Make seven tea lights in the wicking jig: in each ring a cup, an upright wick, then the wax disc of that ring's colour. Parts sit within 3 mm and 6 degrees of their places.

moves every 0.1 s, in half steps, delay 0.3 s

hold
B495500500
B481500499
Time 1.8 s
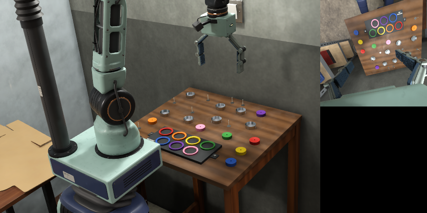C527 R535655598501600500424500565138e463561553

B466499499
B458499499
B460499499
B471500499
hold
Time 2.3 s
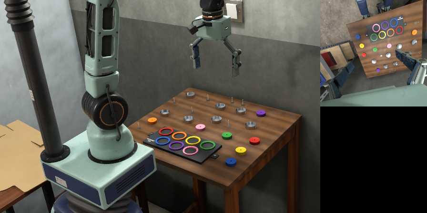C527 R528654591500600500424500565138e459561547

hold
hold
hold
hold
hold
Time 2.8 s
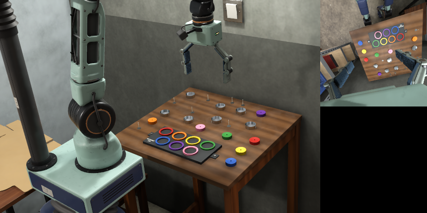C527 R522655583501600500424500565138e450561537

R501502501500500500460
R511516509500500500460
R524534518500500500460
R539554532500500500460
R549566540500500500460
R554572546500500500460
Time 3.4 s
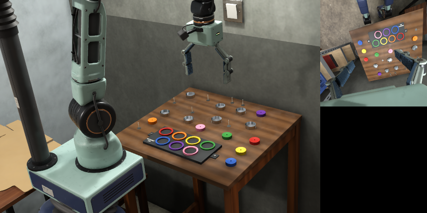C527 R523656584501600500424500565129e452561538

R557576546500500500462
R556574544
R556574544
R554574546
R554574546
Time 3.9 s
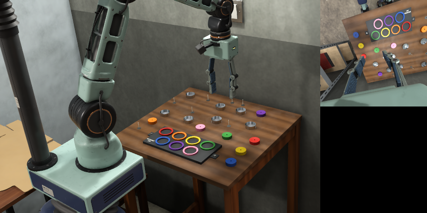C527 R536673594499600499424500565059e471568549

R556574544
R554572543
R547568538
R541560533
R527544521
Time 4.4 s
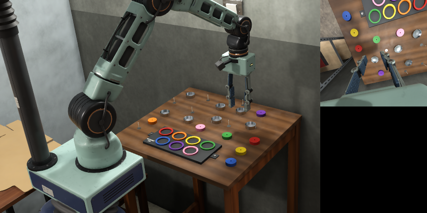C527 R553696608499600499424500565050e492587564

R515530511
R507516505
hold
hold
hold
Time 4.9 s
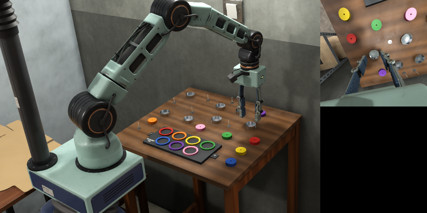C527 R561709614499600500424500565050e499597569

hold
R500514500
R500530500
R499534501
R499526501
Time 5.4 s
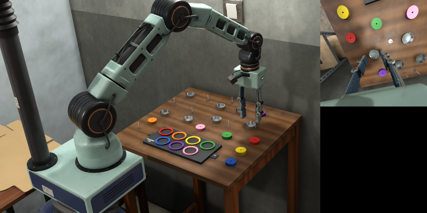C527 R561709614500600500424500565050e499597569

R499514501
hold
hold
hold
R500500500500498500489
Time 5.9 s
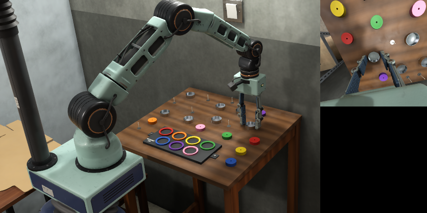C527 R561716614500600500424500565050e501600571

hold
R500500500500500500500
hold
hold
hold
R500478500
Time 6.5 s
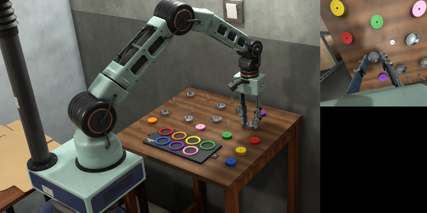C527 R561716614500600500424500565039e501600571

R495456497
R470444481
R440452463
R421468450
R414488445
R412500447
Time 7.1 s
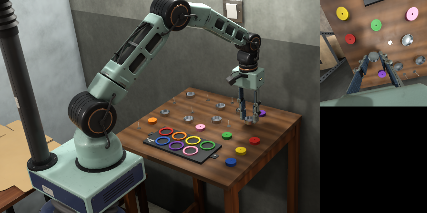C527 R558708613500600500424500565039e497594568

R408500445
R410498444
R411500445
R410502444
R411502445
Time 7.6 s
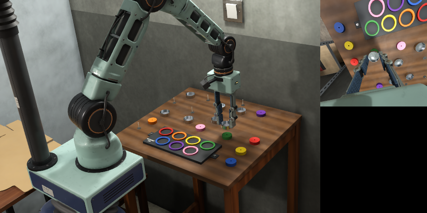C527 R532704597501600500424500565039e479574557

R418504450
R432510459
R453516472
R475518484
R489512494
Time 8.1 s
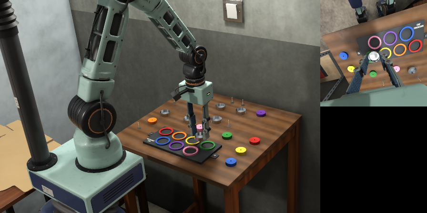C527 R509705583501600500424500565039e465566549

hold
hold
hold
hold
hold
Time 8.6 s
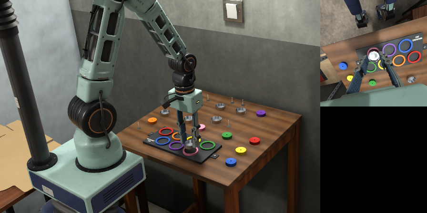C527 R504708580500600500424500565039e465566549

R501510501
R503520500
R501522499
R500518500
R500514500
R500510500
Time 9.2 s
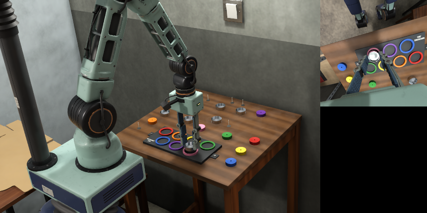C527 R504711580500600500424500565039e467567550

hold
hold
hold
R499500499
hold
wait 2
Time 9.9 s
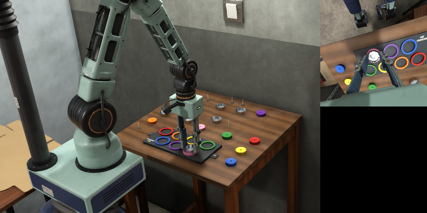C527 R504714580500600500424500565039e469568552

R499500499500500500507
hold
hold
hold
hold
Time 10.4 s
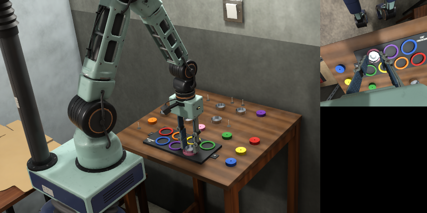C527 R504714580500600500424500565046e469568551

hold
R503478503500500500504
R505460512
R522464542
R540480575
R550492592
R550498592
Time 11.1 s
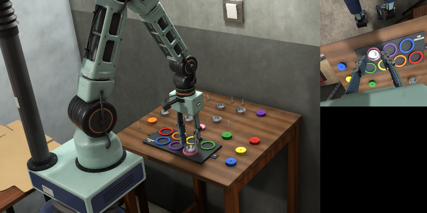C527 R504709581500600500424500565050e466566550

R550502592
R551502594
R550500592
R550500592
R543504582
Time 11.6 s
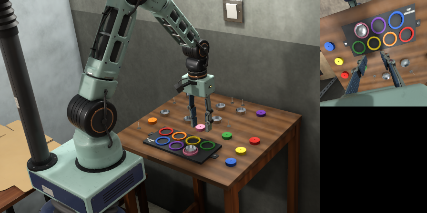C527 R517706604500600499424500565050e474573561

R537508569
R527512548
R515514529
R506508513
hold
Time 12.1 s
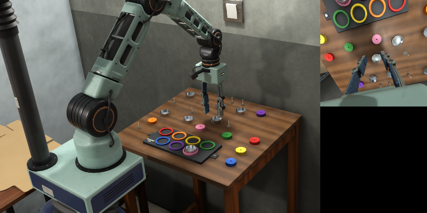C527 R529707627499600499424500565050e483586574

hold
R500516500
R500532500
R500536500
R500526500
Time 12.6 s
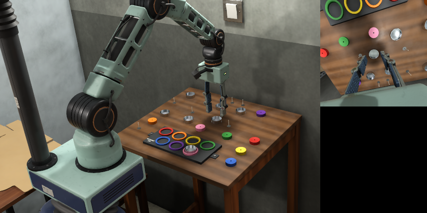C527 R532709631500600500424500565050e485589577

R500514500
hold
hold
R500498500500500500489
hold
